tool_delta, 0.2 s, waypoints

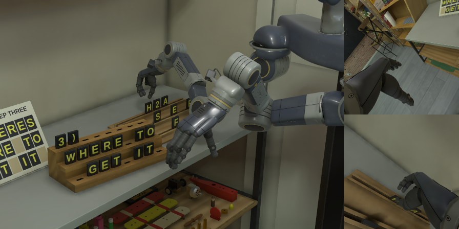R -87 738 2152, -6 100 5, -78 -7 63, 21, tips 15 29 124, 24 65 125, 6 65 125, -10 40 66, -22 39 60. L 61 582 1244, 0 100 0, 91 0 42, 96, tips 15 12 123, 21 -106 124, 4 -106 125, -13 -107 122, -28 -104 102. Base. Camera 843, 1 36 93, 100 -2 0

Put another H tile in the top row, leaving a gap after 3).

R482504516500500500501t500500500i500499500m500500500r500500500l500500500 L500500500500500500500 B500500500
